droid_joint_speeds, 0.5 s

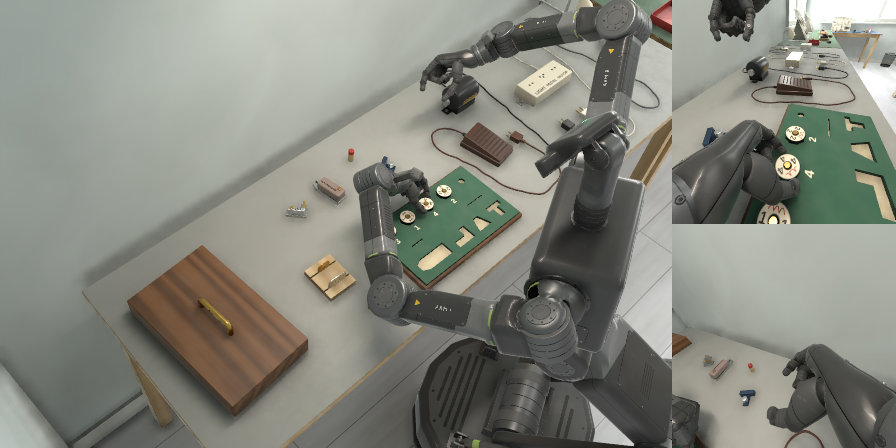R joints 0 129 -26 100 29 33 136, 483 -421 182, 14 69 -71, 98 -20 0, 33, tips 15 13 124, 14 80 125, 6 44 74, -10 40 66, -21 39 60. L joints 72 -1 -66 69 98 -75 -10, 400 -174 39, -58 -7 -82, -13 99 1, 26, tips 16 -19 125, 15 -74 125, 6 -44 68, -10 -42 60, -21 -40 54. Torso joints 191. Base. Camera 191 958 1406, 23 -56 -80, -91 -41 3

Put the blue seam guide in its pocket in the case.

[0.00, 0.00, 0.00, 0.00, 0.00, 0.00, 0.00, 0.65, 0.000, 0.000, 0.000, 0.000, 0.000, 0.000, 0.000, 0.000, 0.000, 0.000, 0.000, 0.000, 0.000, 0.000, 0.000, 0.00, 0.00, 0.00, 0.00, 0.00, 0.00, 0.00, 0.66, -0.002, 0.010, 0.000, 0.000, -0.008, 0.000, 0.000, 0.000, 0.009, 0.000, 0.000, 0.006, -0.001, 0.004, 0.007, 0.000, 0.000, 0.000, 0.000]
